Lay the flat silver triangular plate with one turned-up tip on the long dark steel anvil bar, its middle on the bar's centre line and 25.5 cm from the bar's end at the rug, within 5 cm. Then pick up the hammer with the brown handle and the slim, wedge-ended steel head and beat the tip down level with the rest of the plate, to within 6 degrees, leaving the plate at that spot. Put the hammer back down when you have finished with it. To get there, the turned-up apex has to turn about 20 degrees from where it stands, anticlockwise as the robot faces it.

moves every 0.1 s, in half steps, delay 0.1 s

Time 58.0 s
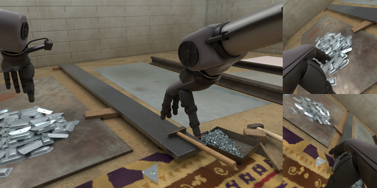C518 R519562375500600500451500587096t515488623i526605624m505606625r484606622l460602603e559481286 L410550413500600500549500413096t515512623i526395624m505394625r484394622l460398603e418466316

hold
B502500499
B506500496
B512501492
B520502488
B526502484
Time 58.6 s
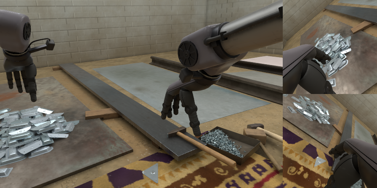C518 R519562378500600500454500589096t515488623i526605624m505606625r484606622l460602603e557481288 L411550419500600500547500411096t515512623i526395624m505394625r484394622l460398603e417466321

B533502480
B538502476
B544502472
B549502468
B553502466
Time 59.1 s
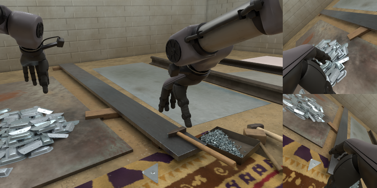C518 R518562393500600500462500593096t515488623i526605624m505606625r484606622l460602603e547481298 L414550444500600500538500407096t515512623i526395624m505394625r484394622l460398603e411466344

B558502464
B562503461
B567503458
B570502456
B571502456
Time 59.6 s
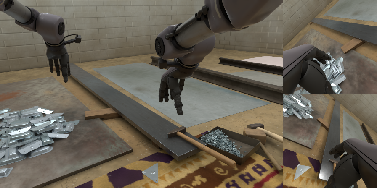C518 R518562413500600500475500597096t515488623i526605624m505606625r484606622l460602603e534481316 L422550477500600500525500403096t515512623i526395624m505394625r484394622l460398603e406466382

B574502453
B574502453
B577502451
B577503451
B577503451
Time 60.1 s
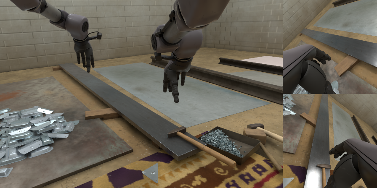C518 R524562441500600500494500600096t515488623i526605624m505606625r484606622l460602603e522481340 L442550521500600500506500400096t515512623i526395624m505394625r484394622l460398603e407466426

B577503452
B573502454
B572502455
B571502455
B568502457
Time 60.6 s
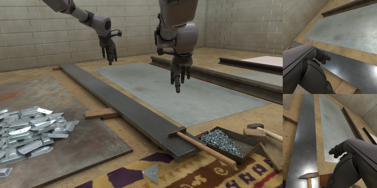C518 R532562461500600500509500600096t515488623i526605624m505606625r484606622l460602603e515481365 L463550553500600500491500400096t515512623i526395624m505394625r484394622l460398603e416466470

B563502460
B560503463
B554503466
B549502469
B544502472
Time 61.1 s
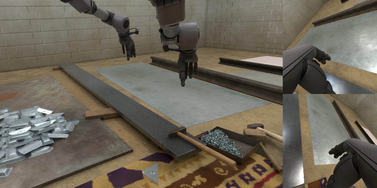C518 R542562479500600500522500598096t515488623i526605624m505606625r484606622l460602603e512481385 L486550580500600500478500402096t515512623i526395624m505394625r484394622l460398603e428466502

B539502475
B534502479
B528502483
B521501487
B514501491
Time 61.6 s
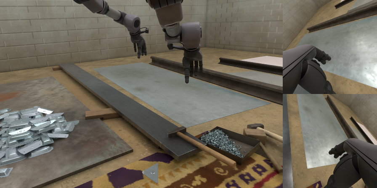C518 R549562489500600500529500596096t515488623i526605624m505606625r484606622l460602603e512481397 L500550593500600500471500404096t515512623i526395624m505394625r484394622l460398603e436466519

B507501495
hold
hold
hold
hold
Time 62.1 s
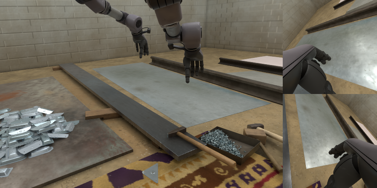C518 R549562488500600500530500595096t515488623i526605624m505606625r484606622l460602603e511481398 L501550593500600500470500405096t515512623i526395624m505394625r484394622l460398603e437466521

hold
hold
hold
hold
R500504500 L500504500e500504500
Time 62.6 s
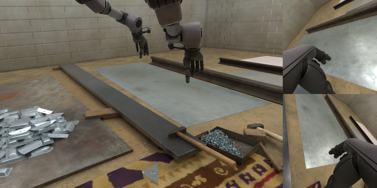C518 R549562489500600500530500595096t515488623i526605624m505606625r484606622l460602603e511481398 L501550593500600500470500405096t515512623i526395624m505394625r484394622l460398603e437466521

R500516500e500516500 L500516500e500516500
R500532500e500532500 L500532500e500530500
R500546500e499542502 L500546500e502532510
R500552500e498546504 L500552500e503524520
R500548500e498544504 L500548500e503526515
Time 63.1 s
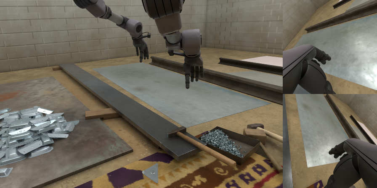C518 R549572489500600500530500595096t515488623i526605624m505606625r484606622l460602603e511489399 L501560593500600500470500405096t515512623i526395624m505394625r484394622l460398603e437471523

R500542500e499540502 L501542503e503532508
R500542500e500542500 L500542500e501540503
R500540500e501542498 L501542498e501544498
R500532500e503540495 L501534498e496562482
R500516500e504526493 L500516500e496554478
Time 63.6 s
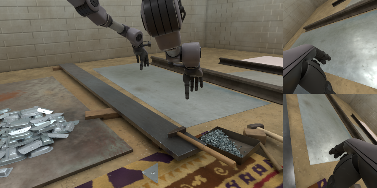C518 R549581489500600500530500595096t515488623i526605624m505606625r484606622l460602603e511500398 L501570593500600500470500405096t515512623i526395624m505394625r484394622l460398603e437483523

Le497526487
hold
hold
hold
hold
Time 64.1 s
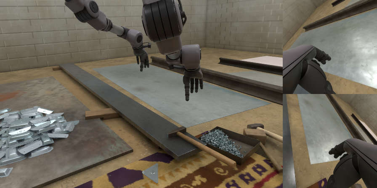C518 R549582489500600500530500595096t515488623i526605624m505606625r484606622l460602603e511501398 L501570593500600500470500405096t515512623i526395624m505394625r484394622l460398603e437486521

Rm500496500
Rm500476497r501484501l501495502
Rm500450480r504456492l506472506
Ri500499500m500446456r505439464l512444490
R500500500m500467457r503454448l511443461
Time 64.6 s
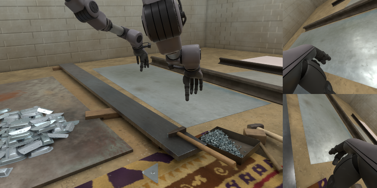C518 R549582489500600500530500595073t515488623i526604625m505548593r489548599l470555602e511501398 L501570593500600500470500405096t515512623i526395624m505394625r484394622l460398603e437486521

Rm500488475r501480459l506469454
Ri500501500l501494471
Rm500499495r500499494l500500491
R501502498t500501500i499495501r500501496l500500495
R491512482494490499500t500504501i499491501
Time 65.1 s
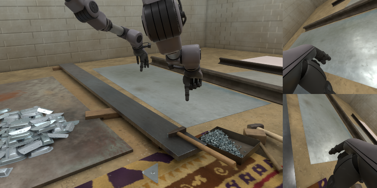C518 R549582488500600500529500596069t515489623i526601625m505544575r489540567l473537561e511501398 L501570593500600500470500405096t515512623i526395624m505394625r484394622l460398603e437486521

R480526460486478497500t500507501i499489500
R473534448482470495500t500509501i499490500
R472534445482468495500t500510500i499490495
R469532446481468497500t500510497i500494496
R468530448483466498500t500510493i500496495
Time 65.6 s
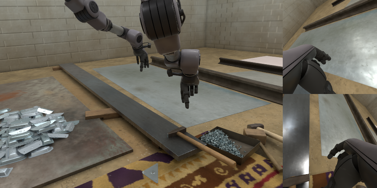C518 R542590474506599485503515599046t515504623i524586621m505544574r489540567l473537559e509499395 L501570593500600500470500405096t515512623i526395624m505394625r484394622l460398603e437486521

R470526449485466499500t500509500i499492497m500500499r500500499
R469524446486466502500t500498502i500500499m500500499
R468522448487466503500t500500499i500501499m500500501
R467522450489464504500t500504498i500498500m500500501
R465520449491464504500t500515497i499488498m500500497r500500498l500500498
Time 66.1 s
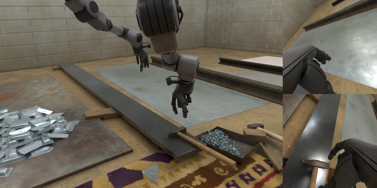C518 R535596462511597477475525594039t515509621i524583619m505544575r489540566l473537559e508497392 L501570593500600500470500405096t515512623i526395624m505394625r484394622l460398603e437486521

R465518451491464504500t500500497i500501499m500500499r500500501l500500501
R465516453493464505500t500499500i500501500r500500501l500500501
R464514452495462506500t500503500i500497499m500500498r500500498l500501498
R463512454498464508500t500496498i500504500m500500501r500500501l500501500
R462510456498464508500r500500501l500500501
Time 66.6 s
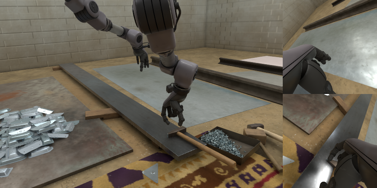C518 R524600448514596477442527577034t515513618i524580618m505543573r489540565l473538558e506495388 L501570593500600500470500405096t515512623i526395624m505394625r484394622l460398603e437486521

R462508456500464509500t500494498
R461508458501464512500
R462506460504466511500
R462504460504466511500
R460502459505466512500
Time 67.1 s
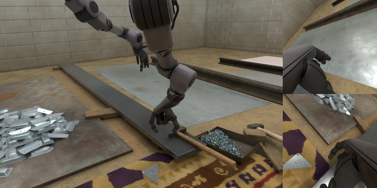C518 R515602439513598483421520557040t515509617i524584618m505543574r489540566l473538560e504493385 L501570593500600500470500405096t515512623i526395624m505394625r484394622l460398603e437486521

R461502462507466513500
R459500466511466514500
R461498467511468514500
R460504468513468514500
R461516471513470514500
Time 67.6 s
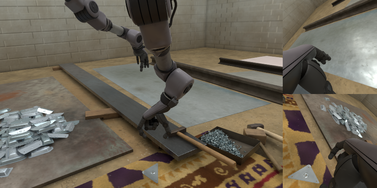C518 R503603429504600497404505529040t515509617i524584618m505543574r489540566l473538560e502491383 L501570593500600500470500405096t515512623i526395624m505394625r484394622l460398603e437486521

R471538478510478512500
R485562490506490505500
R496574500502496501500
R499578502
R501578503
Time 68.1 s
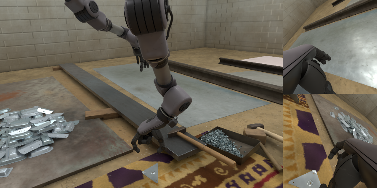C518 R500620427500600500402500522040t515509617i524584618m505543574r489540566l473538560e501499394 L501570593500600500470500405096t515512623i526395624m505394625r484394622l460398603e437486521

R500576500
R501552498
hold
hold
hold
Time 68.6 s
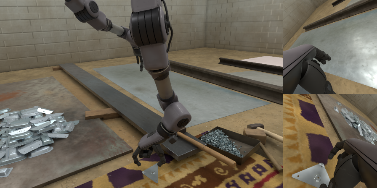C518 R500628427500600500402500522040t515509617i524584618m505543574r489540566l473538560e503505405 L501570593500600500470500405096t515512623i526395624m505394625r484394622l460398603e437486521

R499500497
hold
R499502502
R500506500
R501510498
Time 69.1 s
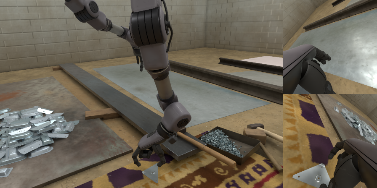C518 R500629427500600500402500522040t515509617i524584618m505543574r489540566l473538560e503506405 L501570593500600500470500405096t515512623i526395624m505394625r484394622l460398603e437486521

R501512498
R501512498
R500512500
R500512500
R500512500501500503500
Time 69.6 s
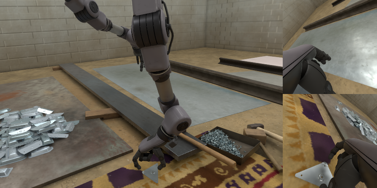C518 R500633427500600500402500522040t515509617i524584618m505543574r489540566l473538560e504508410 L501570593500600500470500405096t515512623i526395624m505394625r484394622l460398603e437486521

R501512498
R503510499
R501508498
R500508500
R500508500
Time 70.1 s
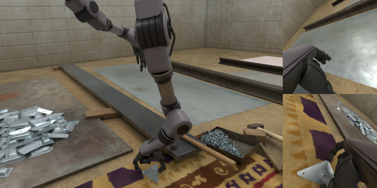C518 R500635426499600500402499522040t515509617i524584618m505543574r489540566l473538560e506509415 L501570593500600500470500405096t515512623i526395624m505394625r484394622l460398603e437486521

R498508499
R500508500
R500500500
R498498499i500499500
hold
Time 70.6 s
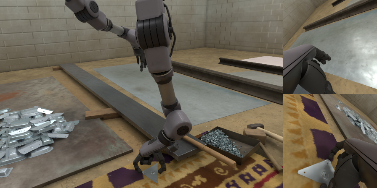C518 R500635426499600500402499522040t515509617i524584618m505543574r489540566l473538560e506510416 L501570593500600500470500405096t515512623i526395624m505394625r484394622l460398603e437486521

Ri500499500
R500500500
hold
R500502500t501502497i500497497
R500508500t501505493i500495493
R498512499i500495493
R497510501t500505495i500496495
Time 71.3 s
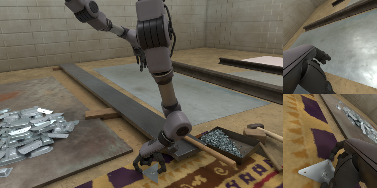C518 R500637426499600500402499521033t516513611i524580611m505543574r489540566l473538560e507510419 L501570593500600500470500405096t515512623i526395624m505394625r484394622l460398603e437486521

R499506502t500503500i500497500
Rt500506499i500494499m500500498r500500498l500500498
Rm500500497r500500497
Rm500500497r500500497l500500497
Rm500500497r500500497
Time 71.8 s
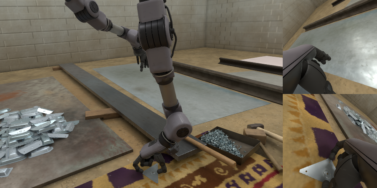C518 R501637426499600500402499521032t515514610i524578610m505544571r489540563l473538557e508511420 L501570593500600500470500405096t515512623i526395624m505394625r484394622l460398603e437486521

hold
Rm500500498r500501498l500501498
R495502502
R495496502
R495488502
R496482500
R498476499t500506499i499494498m500500499r500500499
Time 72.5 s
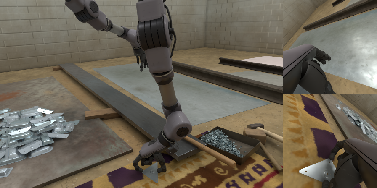C518 R500636426499600500402499521032t515514610i524578611m505544569r488541561l473539555e506509415 L501570593500600500470500405096t515512623i526395624m505394625r484394622l460398603e437486521

R503464499t500507499i499493498m500500498r500500498l500500499
R503448499t501508499i500492498m500501498
R501436498m500501498r500501498l500501498
R499434502t501510498i499491497m500501498r500501498
R498434513503504499500
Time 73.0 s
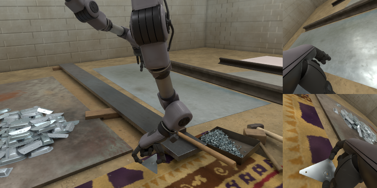C518 R500621426499600500402499521032t515514610i524578611m505545566r488542558l472539553e502501397 L501570593500600500470500405096t515512623i526395624m505394625r484394622l460398603e437486521

R498446530508512497500i499490497m500500498r500501498l500501498
R495468554513522497500
R494490573517530497500
R496502579517534497500
R500504579517536497500
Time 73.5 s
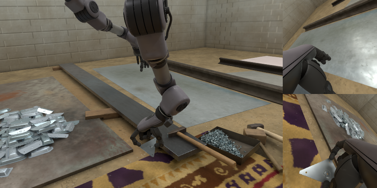C518 R499614438502600509407498538032t514514610i524578611m505545564r488543556l472540551e500498392 L501570593500600500470500405096t515512623i526395624m505394625r484394622l460398603e437486521

R504502576516536499500
R506500572516534499500
R508498572516536499500
R509498570514538498500
R511496566513538500500
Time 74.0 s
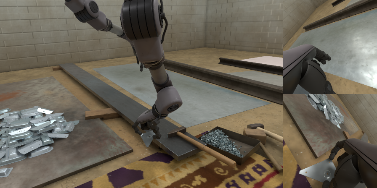C518 R501614460509597522427492568032t514514610i524578611m505545564r488543556l472540551e498501396 L501570593500600500470500405096t515512623i526395624m505394625r484394622l460398603e437486521

R513494563513536500500
R515492559511536501500
R518492556511536501500
R519492555511538501500
R519492550510538503500
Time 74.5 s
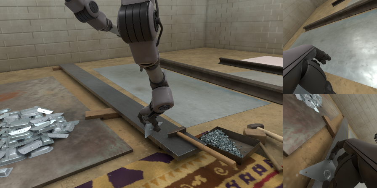C518 R506612476516595527453483587032t514514610i524578611m505545564r488543556l472540551e495503400 L501570593500600500470500405096t515512623i526395624m505394625r484394622l460398603e437486521

R518492548510538503500
R520492544509536505500
R521492542507536504500
R521492538507538504500
R520492535506538505500
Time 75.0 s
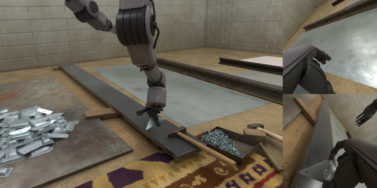C518 R511611486521594528482476595032t514514610i524578611m505545564r488543556l472540551e493505404 L501570593500600500470500405096t515512623i526395624m505394625r484394622l460398603e437486521

R522492531505538507500
R519492528504538506500
R519494525504538506500
R517496524505538507500
R515496519503536508500
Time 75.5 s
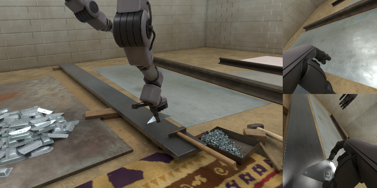C518 R516609494524594523517472594032t514514610i524578611m505545564r488543556l472540551e490507409 L501570593500600500470500405096t515512623i526395624m505394625r484394622l460398603e437486521

R512498517502536510500
R513498514500536509500
R510500512500536509500
R505500507500534509500
R501502507501536512500
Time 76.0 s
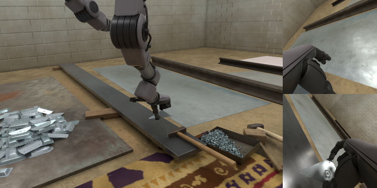C518 R519609497523596517549474583032t514514610i524578611m505545564r488543556l472540551e488508413 L501570593500600500470500405096t515512623i526395624m505394625r484394622l460398603e437486521

R499502506498536513500
R498504504497536514500
R496504503497534514500
R493504501495534513500
R488504501495534513500
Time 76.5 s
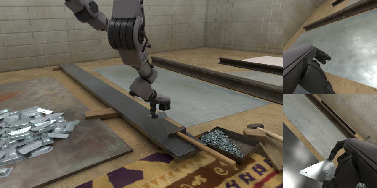C518 R518610498514599508577484561032t514514610i524578611m505545564r488543556l472540551e486509418 L501570593500600500470500405096t515512623i526395624m505394625r484394622l460398603e437486521

R482504500495534515500
R480506499494532517500
R479516498495530515500
R481526497494526512500
R488538501495516509500
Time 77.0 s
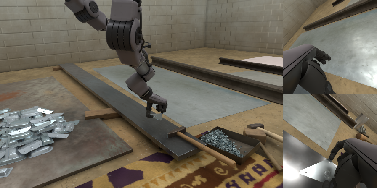C518 R512613497502600501593497538032t514514610i524578611m505545564r488543556l472540551e484511425 L501570593500600500470500405096t515512623i526395624m505394625r484394622l460398603e437486521

R496542500
R500526500
hold
hold
hold
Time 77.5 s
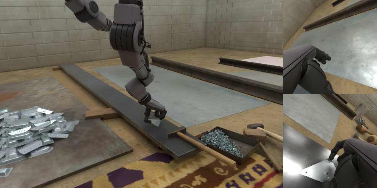C518 R512619497500600500594500535032t514514610i524578611m505545564r488543556l472540551e486512430 L501570593500600500470500405096t515512623i526395624m505394625r484394622l460398603e437486521

R500502500
R503506499
R505508498
R506510496
R504510497
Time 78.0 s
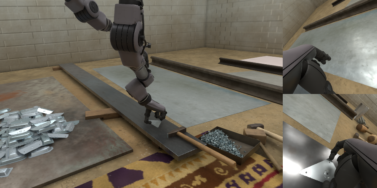C518 R512621497500600500594500535032t514514610i524578611m505545564r488543556l472540551e487512431 L501570593500600500470500405096t515512623i526395624m505394625r484394622l460398603e437486521

R501508498
R500508500
R500508500
R500508500
R502508501
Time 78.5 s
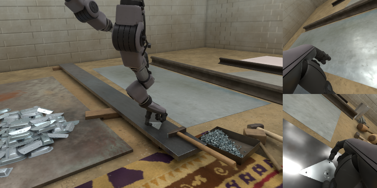C518 R513623496500600500594500535032t514514610i524578611m505545564r488543556l472540551e488512432 L501570593500600500470500405096t515512623i526395624m505394625r484394622l460398603e437486521

R500508500
R500500500
hold
R500500500
hold
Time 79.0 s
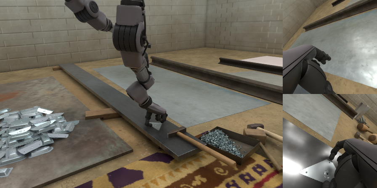C518 R513623497500600500594500535032t514514610i524578610m505545564r488543556l472540551e488512433 L501570593500600500470500405096t515512623i526395624m505394625r484394622l460398603e437486521

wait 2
Rm500500499
Rt502508500i500493500m500500501r500499502l500499501
R500498500t501502504i500500505m500499506r500498506l500499504
Rt501496506i500504507m500499509r500498506l501497506
Rt501495505m500500506r500499506l501498506
R498504499499500502500i500508505m500500505r500499505l500499504
Rt501494503l500500503
